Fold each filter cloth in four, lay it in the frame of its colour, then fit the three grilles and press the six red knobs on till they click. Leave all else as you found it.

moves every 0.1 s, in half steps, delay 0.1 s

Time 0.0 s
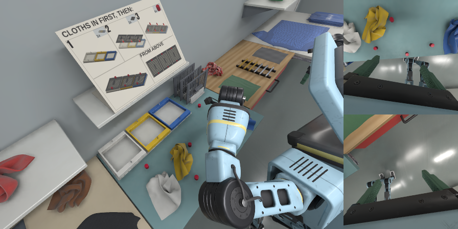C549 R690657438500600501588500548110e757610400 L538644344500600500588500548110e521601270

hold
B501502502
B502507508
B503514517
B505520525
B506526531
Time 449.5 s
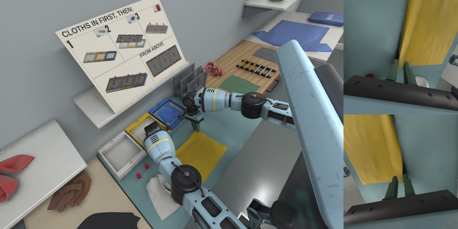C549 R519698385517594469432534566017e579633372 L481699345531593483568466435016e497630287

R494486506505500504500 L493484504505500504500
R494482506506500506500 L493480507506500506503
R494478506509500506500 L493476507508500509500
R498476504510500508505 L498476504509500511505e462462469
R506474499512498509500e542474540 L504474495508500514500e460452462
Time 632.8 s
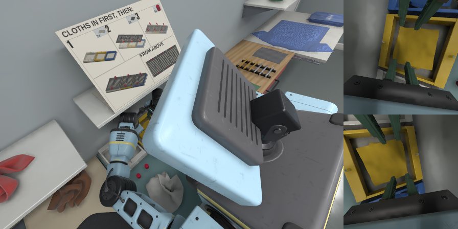C549 R448684401460591508433464565025e547629402 L431685383490591540567536435022e438641284

R545496458e533492522 L544496456
R545496458499500498505 L541494456499500498503
R546494460 L540494454496500498500
R546492460499500494500 L540494454494500499500
R547490461496502490500 L540492454491500496500
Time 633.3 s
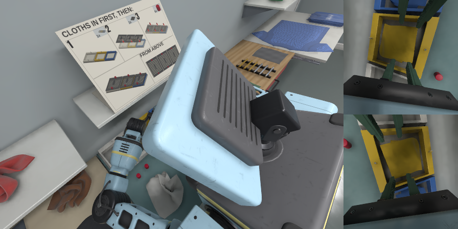C549 R460682389459591508433464565030e556628408 L443683371490591540567536435030e434643274

R547488461495502489504 L538490451488498496504
R548488463495502484500 L534488448487498494500e490488485
R548486463494502483500 L533486447484498493500
R548486463494500483500e502480503 L530486446481498493500
R549486465494500483500 L527484445481498493500
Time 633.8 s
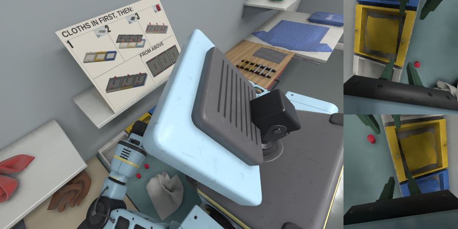C549 R475678378471596505430476567034e560624410 L454679356494596528570524433034e432641269

R549482469493502481500 L523482443481498493500
R549478472492502479503 L521480442479500492500
R543478475493502478500 L516478446479500492500
R540480477495500480500 L513478449481500493500e490474487
R532484480495500484500 L510484459484500493500e488470489
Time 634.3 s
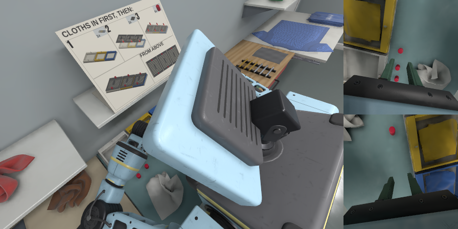C549 R488673370489599499428493569037e560620410 L459674341500599511572507431034e429637265

R520488487495500489500 L506490472490498495500e492476491
R513496494 L504494483493498497500e494482494
R503496498499500498500 Le496482498
R502500499
L500500500
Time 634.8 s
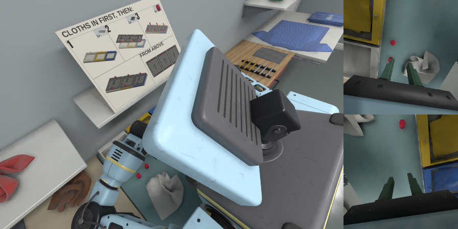C549 R492671368496600497428499569037e560619410 L461672335503600504572500431034e428633264

hold
hold
hold
B492500500
B478500500
B464500500
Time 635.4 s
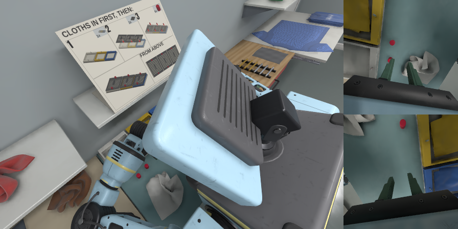C549 R493672367496600496428500569037e560619410 L462673334504600504572500431034e429633263

B452501501
B444501501
B441501500
B444501500
B450500500
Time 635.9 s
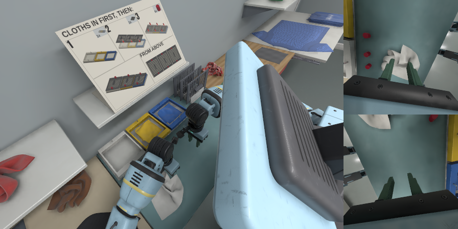C549 R513671346496600497428499569037e579619391 L482672314503600504572500431034e447633245

B460500501
B473500501
B488500500
hold
hold
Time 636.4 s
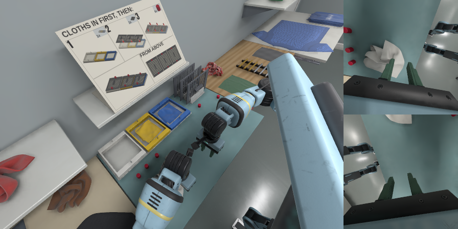C549 R525671334496600497428499569037e592619378 L494672302503600504572501431034e461633231

hold
hold
hold
hold
hold
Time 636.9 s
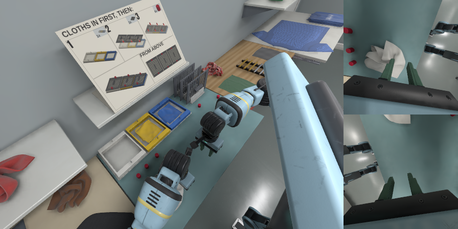C549 R524671335496600497428499569037e592619378 L493672303503600504572501431034e461633231

hold
hold
L499500498
R497500499500498500500 L496500498
R491502496500494500500 L490502492500502500500
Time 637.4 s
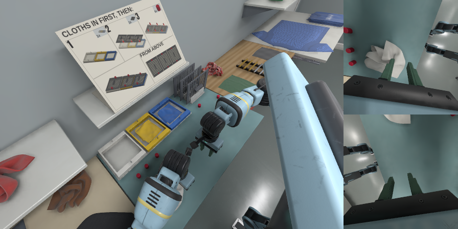C549 R524671335496600497428499569037e592619378 L493672303503600504572500431034e461633231

R484502493500488500500 L485504483
R475504487502482499500 L474504474502504499500
R468506482502476499503 L466504465501506497500
R462506481502470499500 L460508459501508497500
R461506482500468500500 L457508458501508497500
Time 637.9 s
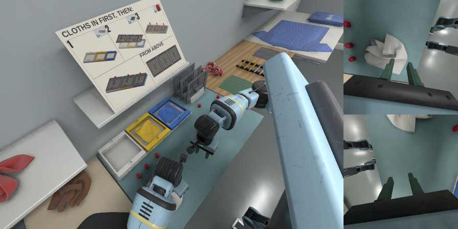C549 R518672332497600497417500556040e586620375 L487673296504600504570500428034e459633223

R460508480500468500500 L460508462500508500500
R460510480502468499500 L466510465500506500500
R460512480502468499500 L472512470500506500500
R461512479502468499503 L475512475500506500500
R461514479503468501500 L478514480500504500500
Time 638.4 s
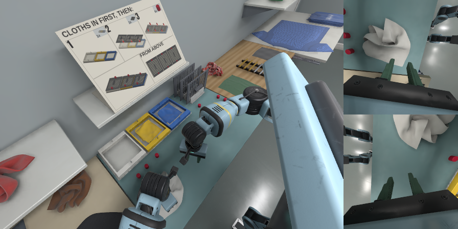C549 R506675326500600497403501525043e573621366 L476676286505600505564500423034e458633208

R462516481501468502500 L482516483499504498500
R462516481501468502500e469500470 L482516483499504498500
R462516481503468501500e467498466 L482516483500504500500
R461516479503468501500e468502463 L485516483
R464520480503468501500 L488520484500504500500
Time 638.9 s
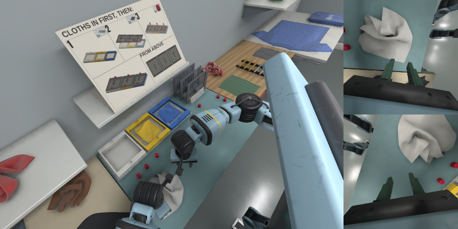C549 R497679321500600499400500498043e566622359 L472680282506600504562500421034e459633203

R468522482501468502500 L489524490
R471528483500468500500 L491528494
R473530484500470500500 L496530498
R476530484501474502500 L499530498
R482524490501480502500 L500524500
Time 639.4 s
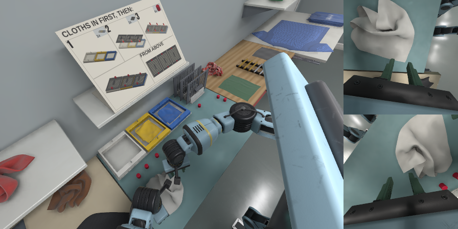C549 R488687316500600500406500466043e558626348 L470688279506600504560500420034e460636200

R489516493500486500500 L500516500
R493510497500492500500 L500510500
R496504498
hold
R500500500
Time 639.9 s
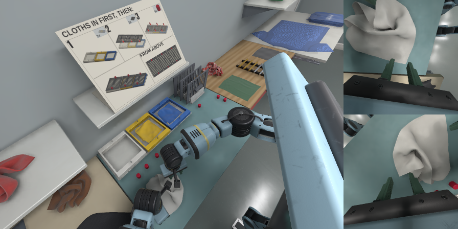C549 R486689315500600500408500460043e556627345 L470691279506600504560500420034e460637200

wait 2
L500500500
R500502500500498500500 L500502500
R501506502500496500500 L500506500501502502500
R501510502500494500500 L500510500499504503500
R503516501498490501500 L499516498496504505500
R503522501498488501500 L499522498496504505500e498500508
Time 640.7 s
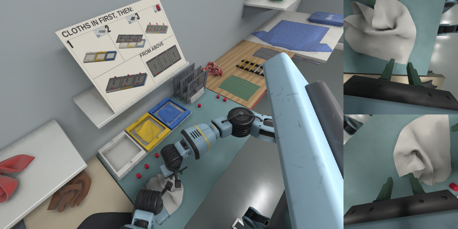C549 R486692315500600500411500455043e557629345 L469693279503600503559500419034e460638200

R504526502500488500500 L499524498496506505500
R503526501500490500500 L499522498498506504500
R501524502500494500500 L500520500498502504500
R500522500 L500518500
R500520500500498500500e500502496 L500516500
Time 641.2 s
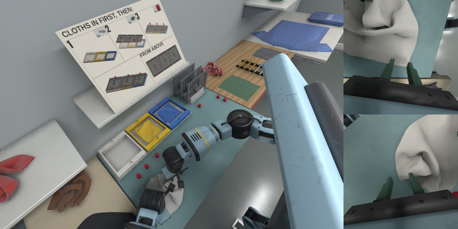C549 R487698316500600500414500449043e557632345 L469698279500600500556500417034e460639202

R502516499 L499514498500502500500
R500510500 L500510500
R500510500 L500508500
hold
R500502500
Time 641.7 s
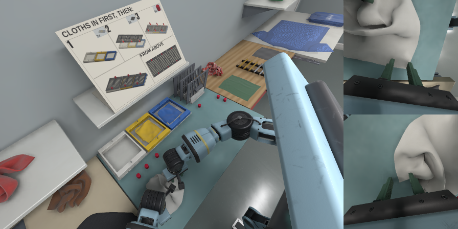C549 R487701316500600500415500448043e557633344 L469701279500600500555500417034e461640202

L500500500
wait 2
R496500498500500500494
R493500497500500500487
R492500495
R494500494500500500492
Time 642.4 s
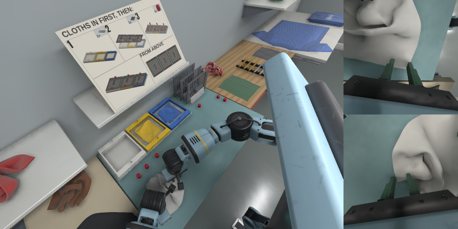C549 R486701315500600500414500448030e556633343 L469701279500600500555500417034e461640202

R494500494
R492498495500500500493
R492498495
R492500495500500500494
R492500495
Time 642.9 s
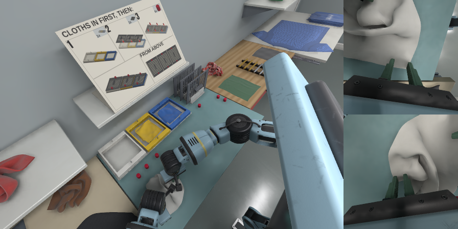C549 R484701314500600500414500448009e555633340 L469701279500600500555500417034e461640202

R492500495501500502492
R492500495
R492500495500500500500
hold
hold
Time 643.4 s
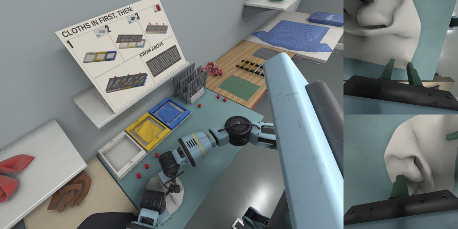C549 R482701312500600500414500448000e554633338 L469701279500600500555500417034e461640202

hold
L500502500
L500504500
L500504500
L500504500
L500504500
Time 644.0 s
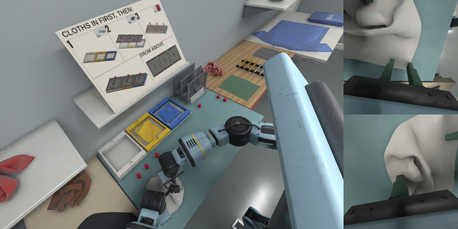C549 R482701312500600500414500448000e554633338 L469702279500600500555500417034e461640202

L500506500
L500506500
L500506500
L500504500
L500504500
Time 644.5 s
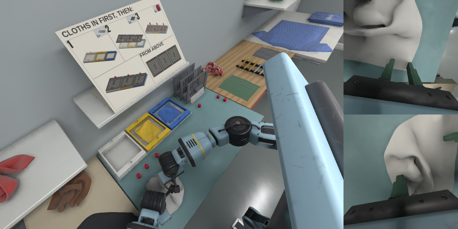C549 R482701312500600500414500448000e554633338 L469703279500600500555500417034e461641202

L500506500
hold
hold
hold
L500504500500500500496
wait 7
L500506500
hold
hold
L502504499
hold
hold
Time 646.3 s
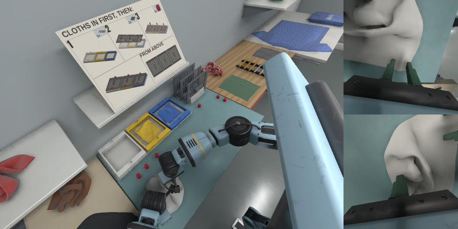C549 R482701312500600500414500448000e554633338 L469703279499600501555501417030e461641202

hold
hold
L500506500
hold
hold
L502504499
hold
hold
hold
L500506500
hold
hold
L500504500
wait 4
L502506499
hold
hold
L500504500
hold
hold
L502506499
